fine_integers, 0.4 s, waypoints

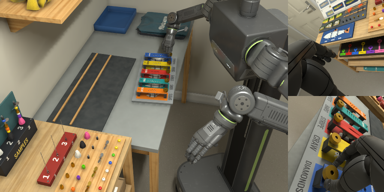R 146 -539 887, -1 0 -100, 64 77 0, 11, tips 11 22 104, 13 55 105, 5 36 60, -8 34 54, -18 33 49. L 380 388 1194, 0 0 -100, -99 -17 0, 81, tips 13 10 103, 18 -89 104, 3 -90 105, -11 -90 102, -24 -88 86. Base. Camera 698 927 1963, -19 -72 -67, -96 27 -2
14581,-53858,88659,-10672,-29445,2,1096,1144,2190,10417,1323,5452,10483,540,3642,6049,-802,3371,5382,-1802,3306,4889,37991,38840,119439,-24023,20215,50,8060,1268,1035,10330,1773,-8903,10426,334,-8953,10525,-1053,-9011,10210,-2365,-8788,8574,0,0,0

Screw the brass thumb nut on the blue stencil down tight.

14565,-53941,88730,-21292,-22977,-73,0,1400,3697,10025,1496,4198,10111,541,3642,5659,-799,3367,5041,-1687,3305,4616,37931,38888,119426,-24025,20217,49,8060,1268,1035,10330,1773,-8903,10426,334,-8953,10525,-1053,-9011,10210,-2365,-8788,8574,0,-3,-1
